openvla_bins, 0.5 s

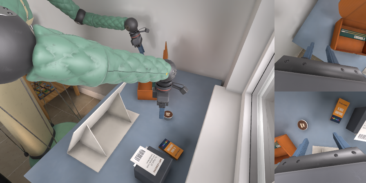R 116 81 752, 4 78 63, -16 63 -76, 83. L 39 -284 1175, 38 73 57, -11 64 -76, 41. Base. Camera 700, -4 -77 -64

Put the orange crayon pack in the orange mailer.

152 190 95 133 182 174 192 128 128 128 128 128 128 94 128 128 128
